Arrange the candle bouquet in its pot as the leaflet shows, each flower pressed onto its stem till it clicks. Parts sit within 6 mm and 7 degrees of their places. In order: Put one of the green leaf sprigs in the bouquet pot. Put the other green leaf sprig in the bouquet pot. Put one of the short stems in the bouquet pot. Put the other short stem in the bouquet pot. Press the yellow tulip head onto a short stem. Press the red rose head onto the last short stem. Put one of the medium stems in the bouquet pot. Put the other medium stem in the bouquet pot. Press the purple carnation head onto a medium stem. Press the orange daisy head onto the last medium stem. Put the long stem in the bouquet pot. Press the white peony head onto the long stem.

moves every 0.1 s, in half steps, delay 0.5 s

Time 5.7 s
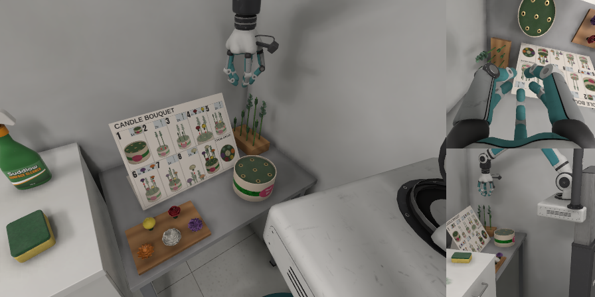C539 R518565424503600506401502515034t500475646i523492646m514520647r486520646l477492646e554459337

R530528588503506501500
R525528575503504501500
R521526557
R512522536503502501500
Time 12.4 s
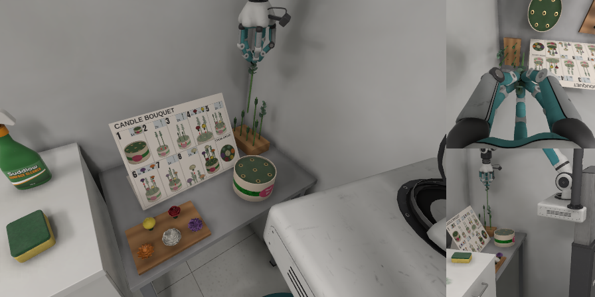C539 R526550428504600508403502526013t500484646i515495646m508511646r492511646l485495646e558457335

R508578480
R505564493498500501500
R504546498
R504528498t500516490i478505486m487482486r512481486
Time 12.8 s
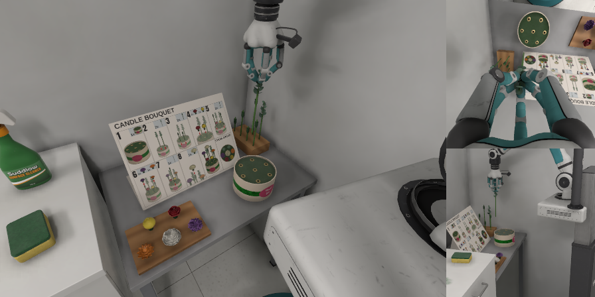C539 R529559408504600508403502526013t500484646i515495646m508511646r492511646l485495646e562449321

R504512498
hold
hold
R502498499
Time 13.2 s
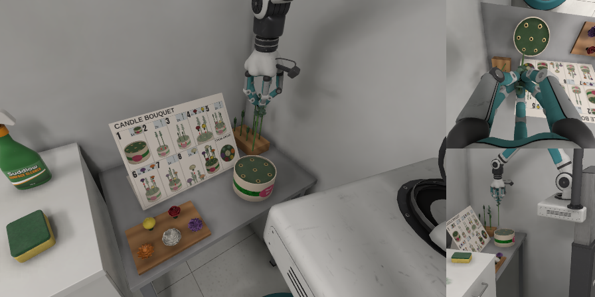C539 R531575404504600506403502526013t500484646i515495646m508511646r492511646l485495646e561451325

hold
R502502499
R502506499
R502508499499500498500
R502508499
R500510500499500498500
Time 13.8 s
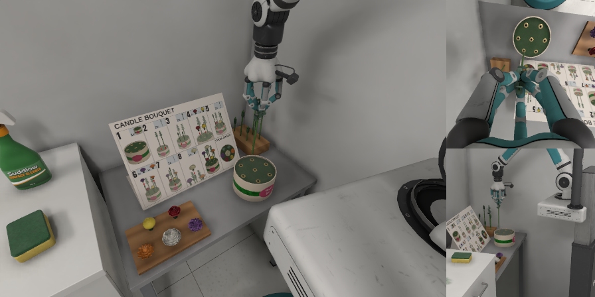C539 R531578405503600506403502526013t500484646i515495646m508511646r492511646l485495646e560452327

R500510500499500498500
R500508500
R502508499
R504510498
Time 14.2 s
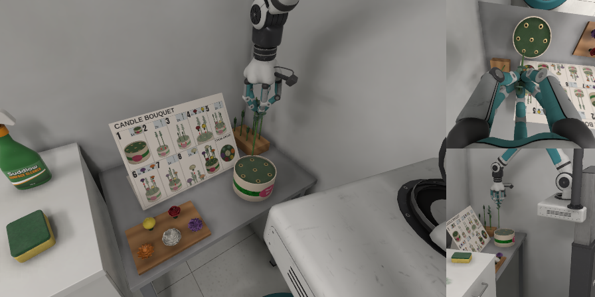C539 R530579405504600506403503526013t500484646i515495646m508511646r492511646l485495646e559453328

R504510498
R504508500
R503508501
R502510499
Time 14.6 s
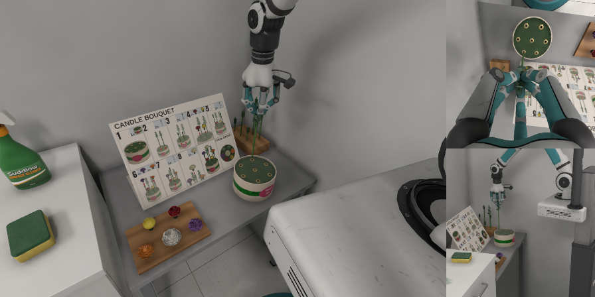C539 R530582405505600505403504526013t500484646i515495646m508511646r492511646l485495646e558454329

R502510499
R504510498
R504510498
R504510498
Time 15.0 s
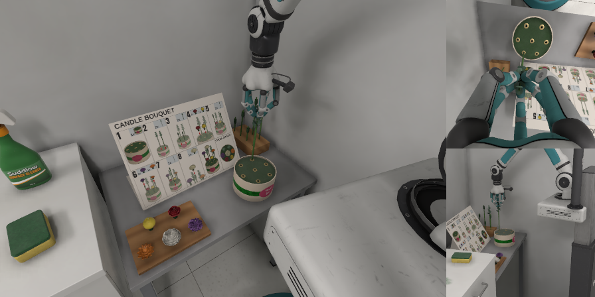C539 R530584405505600505403504526013t500484646i515495646m508511646r492511646l485495646e558455331

R502508499
R502508499
R502508499
R504510498
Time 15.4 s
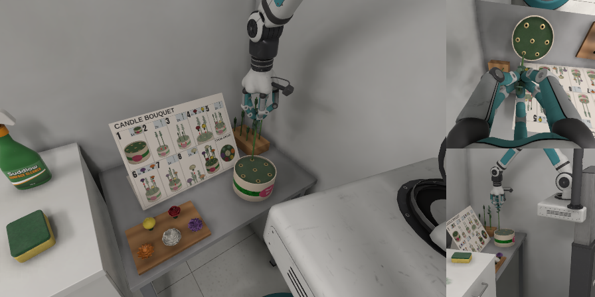C539 R530587405505600505403504526013t500484646i515495646m508511646r492511646l485495646e557456332

R504510498
R504510498
R502510499
R502510499
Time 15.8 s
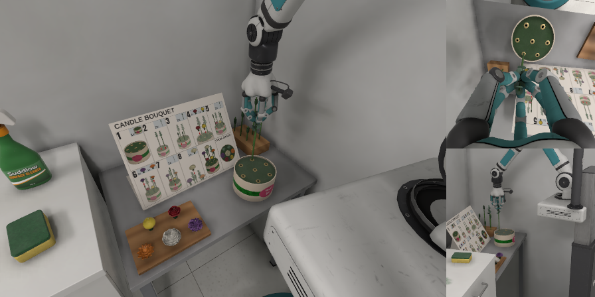C539 R530589405505600505403504526013t500484646i515495646m508511646r492511646l485495646e557456333

R502508499
R504508498
R504510498
R502510499t500517490i478504487m486483486r511481486l521507486
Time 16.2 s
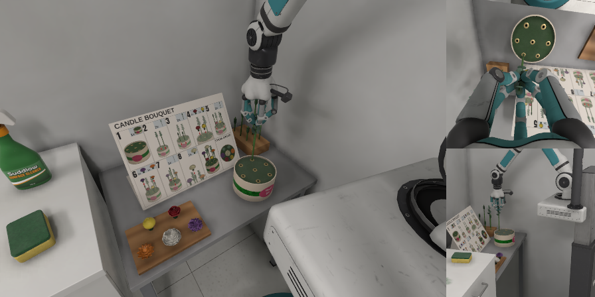C539 R530591405505600505403504526013t500484646i515495646m508511646r492511646l485495646e556457334

R502510499
R502508499
R504508498
R502508499
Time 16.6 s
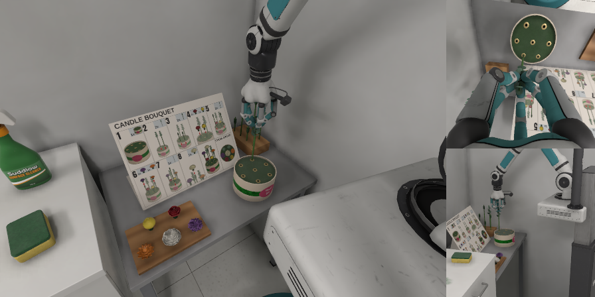C539 R530594405505600505403504526013t500484646i515495646m508511646r492511646l485495646e556458336

R502510499
R502508499
hold
hold
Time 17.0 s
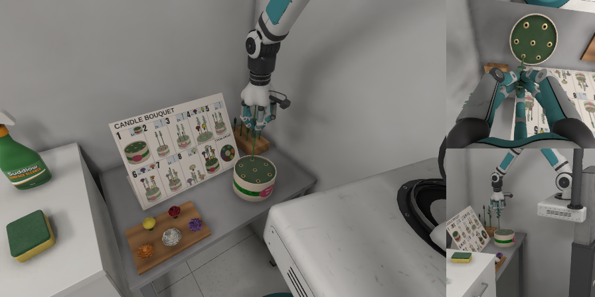C539 R530596405505600505403504526013t500484646i514495646m508511646r492511646l485495646e555459337

R504502498t500509496i489502494m493491494r506490494l511504494
R503500496t500499500i499500500m500499500r500499500l501500500
Ri501500500m500501500r500501500l499500500
R503498496m500501500
R504490498t500500499i500500499m500501499r500500499l500500499
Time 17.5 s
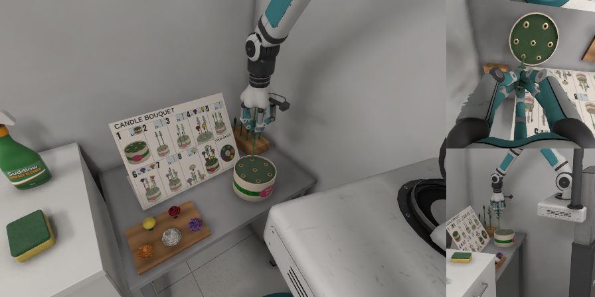C539 R530598405505600506403504526014t500483646i515495646m508512646r491512646l485495646e554460338

R504478498t500499499i501499499m501501499r499500499l499500499
R503460501t500495499i505498499m503504499r497504499l496499499
R505448506500498500500t500492500i508497500m505507500r494508500l492498500
R511444530499494498500t500494501l494498501
R519450558501488497500t500498501i504499501r497504501
R526464581503480496500
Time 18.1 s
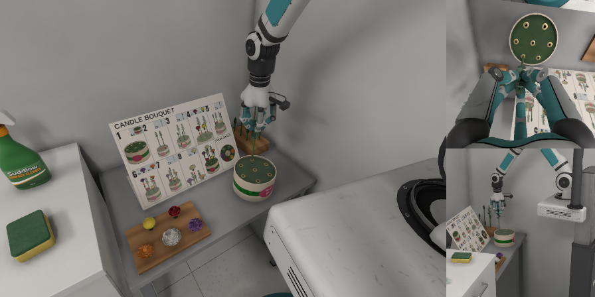C539 R530596405505600505403504526018t500482646i517495646m509513646r490513646l483494646e555460337

R532476592503474494500
R532484596503472494500
R530488597503472494500
R530492593503472494500
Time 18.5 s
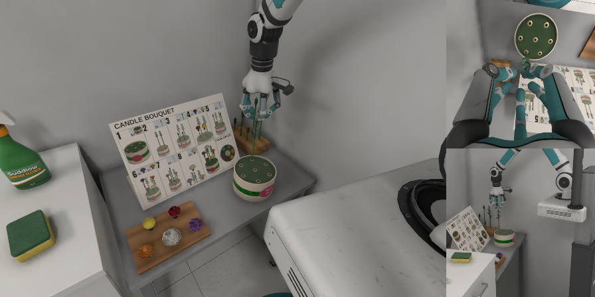C539 R531586409506600506403504523033t500475646i523492646m513519646r485520646l477492646e557457334

R528494585503474494500
R525496570504482495500
R519496558503488496500
R514498540503492496500
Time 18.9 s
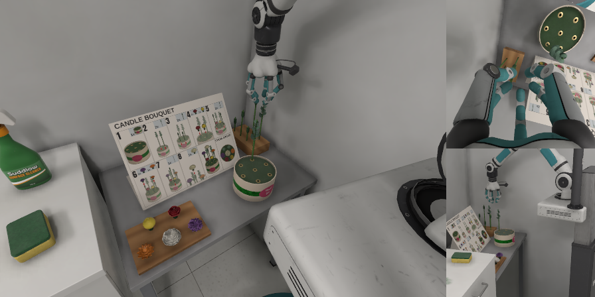C539 R537581429508599509400508504034t500475646i524492646m514520646r485520647l476492646e558462341

R509498527
R506498512502498499500
hold
hold
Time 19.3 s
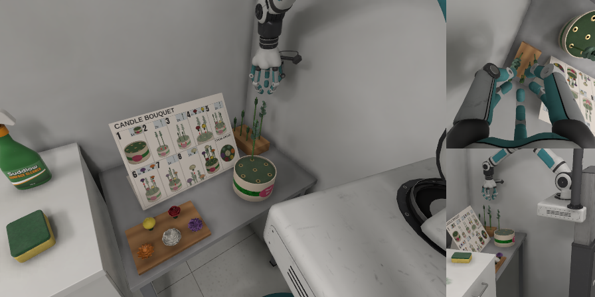C539 R542581447511599512401512488034t500475646i524492646m514520646r485520647l476492646e559470351

hold
R501508497
R502520499501500502500
R503538501
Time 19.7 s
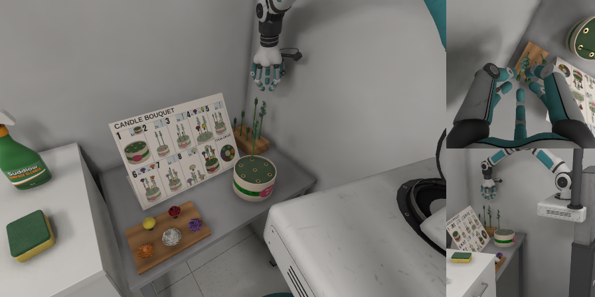C539 R544581452512599512402514485034t500475646i524492646m514520646r485520647l476492646e559474355

R505550502
R504558500
R502558499503500501500
R501550497
R501540497
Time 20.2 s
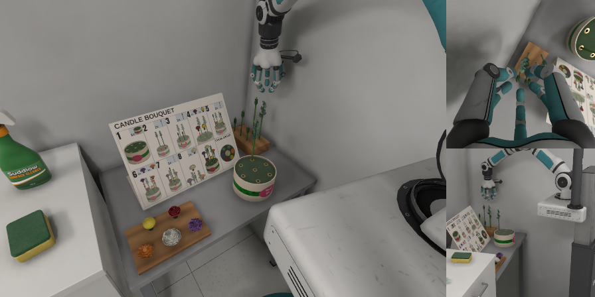C539 R544583452511599513402513485034t500475646i524492646m514520646r485520647l476492646e559475355

R501530497
R502522499
R502512499
hold
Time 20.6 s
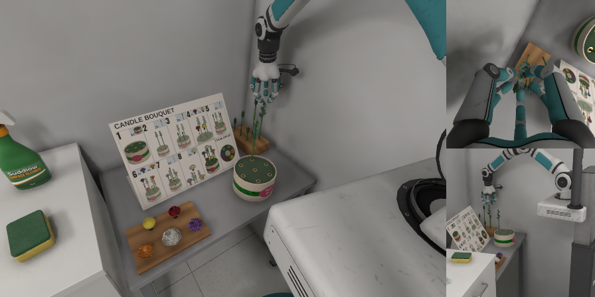C539 R544595452511598513402513485034t500475646i524492646m514520646r485520647l476492646e559480359

hold
Rt500501500i499500500m500499500r501499500l501500500
Rt500505500i496501500m498496500r503496500l504501500
hold
